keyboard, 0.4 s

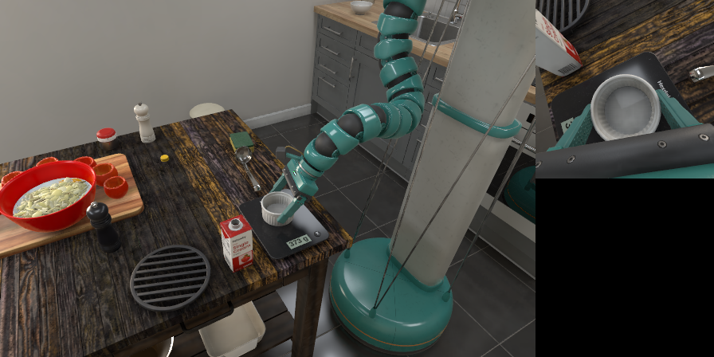R 26 649 698, -57 81 -14, -23 0 97, 88. Camera 702, 0 62 78, 100 0 0

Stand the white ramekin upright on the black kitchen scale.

> w1 z22
